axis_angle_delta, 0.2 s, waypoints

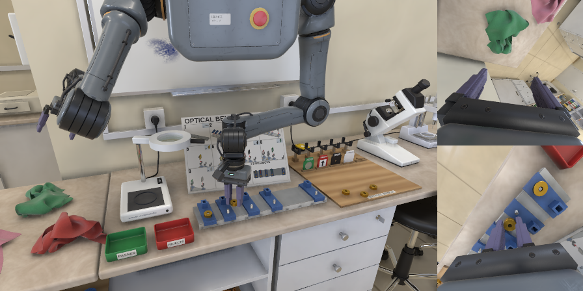R -70 -2 74, -2 -1 -100, 50 86 -2, 26. L 191 592 257, 0 57 -82, -48 72 50, 94. Base. Camera -766 142 562, 91 -13 -39, -14 -99 -2

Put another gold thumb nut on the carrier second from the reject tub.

right position: -0.3 2.0 0.1; rotation: 0.12 -0.13 0.98 7.0; gripper: 0.0
left position: 0.0 -0.1 -0.1; rotation: -0.99 -0.15 -0.03 0.1
base: 0.0 0.0 0.0
